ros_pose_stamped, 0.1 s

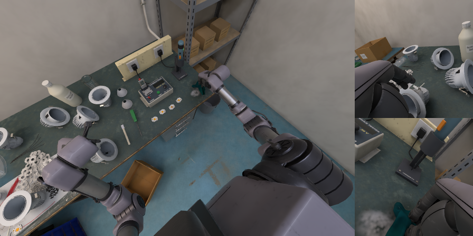R 509 -495 827, -2 -1 -100, 99 -14 -2, 0, tips 14 38 124, 21 51 126, 5 51 125, -11 47 122, -28 48 109. L 538 235 996, 28 -3 -96, -57 -81 -14, 96, tips 15 12 123, 26 -105 124, 5 -106 125, -16 -106 122, -40 -102 103. Base. Camera 204 -35 1526, 28 -23 -93, -62 -78 0
right_pose: {position: {x: 0.5089, y: -0.4953, z: 0.8268}, orientation: {x: -0.756, y: -0.654, z: 0.010, w: 0.004}}
right_gripper: {position: 0.0000}
right_thumb: {thumb_x: 0.0138, thumb_y: 0.0380, thumb_z: 0.1242}
right_index: {index_x: 0.0208, index_y: 0.0513, index_z: 0.1257}
right_middle: {middle_x: 0.0050, middle_y: 0.0510, middle_z: 0.1253}
right_ring: {ring_x: -0.0107, ring_y: 0.0469, ring_z: 0.1216}
right_little: {little_x: -0.0283, little_y: 0.0483, little_z: 0.1095}
left_pose: {position: {x: 0.5378, y: 0.2347, z: 0.9963}, orientation: {x: -0.941, y: 0.307, z: -0.141, w: 0.028}}
left_gripper: {position: 0.0960}
left_thumb: {thumb_x: 0.0150, thumb_y: 0.0120, thumb_z: 0.1231}
left_index: {index_x: 0.0259, index_y: -0.1054, index_z: 0.1244}
left_middle: {middle_x: 0.0050, middle_y: -0.1062, middle_z: 0.1253}
left_ring: {ring_x: -0.0161, ring_y: -0.1063, ring_z: 0.1217}
left_little: {little_x: -0.0397, little_y: -0.1020, little_z: 0.1032}
base: {forward: 0.0000, left: 0.0000, turn_left: 0.000}

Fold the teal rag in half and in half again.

right_pose: {position: {x: 0.4656, y: -0.4949, z: 0.8389}, orientation: {x: -0.738, y: -0.673, z: 0.038, w: 0.034}}
right_thumb: {thumb_x: 0.0201, thumb_y: 0.0753, thumb_z: 0.1037}
right_index: {index_x: 0.0187, index_y: 0.0304, index_z: 0.1146}
right_middle: {middle_x: 0.0050, middle_y: 0.0397, middle_z: 0.1192}
right_ring: {ring_x: -0.0112, ring_y: 0.0466, ring_z: 0.1215}
right_little: {little_x: -0.0283, little_y: 0.0482, little_z: 0.1095}
left_pose: {position: {x: 0.5374, y: 0.2345, z: 0.9959}, orientation: {x: -0.941, y: 0.307, z: -0.140, w: 0.028}}
base: {forward: 0.0000, left: 0.0001, turn_left: 0.000}
